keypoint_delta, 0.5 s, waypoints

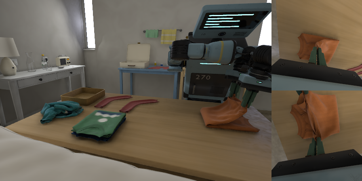R 495 236 750, -20 97 -11, -96 -18 23, 4. L 466 234 611, -15 98 10, -96 -16 22, 4. Base. Camera 354, 0 27 96, 100 0 0

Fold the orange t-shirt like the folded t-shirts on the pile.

R537542496490498497482494499 L537541493491498503481498505 B500500500
